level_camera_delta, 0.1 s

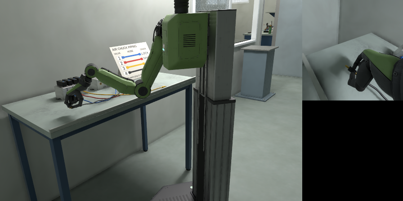R -424 443 1218, 0 95 -30, -96 8 26, 3, tips 18 33 106, 19 59 107, 6 45 63, -10 42 56. Base. Camera 1343, -1 32 95, 100 4 0

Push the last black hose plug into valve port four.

R500500500500500500497t500504498i501494497m500500500r500500500 B500500500
